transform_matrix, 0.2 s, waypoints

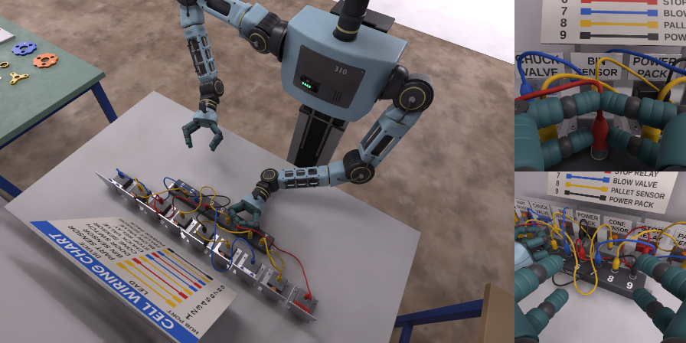R 394 -280 172, 86 39 -34, 42 -91 0, 64, tips 19 -40 123, 19 40 123, -19 40 123, -19 -40 123. L 541 -33 72, 100 -1 -1, -1 -100 1, 0, tips 19 5 108, 19 -6 108, -19 -12 108, -19 12 109. Base. Camera 814 151 930, -49 -24 -84, -52 85 6
right matrix: 0.310 0.416 0.855 0.394 0.137 -0.910 0.393 -0.280 0.941 -0.005 -0.338 0.172; gripper: 0.064; thumb: 0.019 -0.040 0.123; index: 0.019 0.040 0.123; middle: -0.019 0.040 0.123; ring: -0.019 -0.040 0.123
left matrix: 0.006 -0.011 1.000 0.541 0.010 -1.000 -0.011 -0.033 1.000 0.010 -0.006 0.072; gripper: 0.000; thumb: 0.019 0.005 0.108; index: 0.019 -0.006 0.108; middle: -0.019 -0.012 0.108; ring: -0.019 0.012 0.109
base: 0.000 0.000 0.000

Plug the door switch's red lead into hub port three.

right matrix: 0.309 0.416 0.855 0.394 0.140 -0.909 0.392 -0.280 0.941 -0.002 -0.339 0.172; gripper: 0.063; thumb: 0.019 -0.039 0.123; index: 0.019 0.040 0.124
left matrix: 0.005 -0.012 1.000 0.541 -0.004 -1.000 -0.012 -0.033 1.000 -0.004 -0.005 0.072; gripper: 0.016; thumb: 0.019 0.017 0.109; index: 0.019 -0.018 0.109; middle: -0.019 -0.018 0.109; ring: -0.019 0.017 0.109
base: 0.000 -0.001 0.000
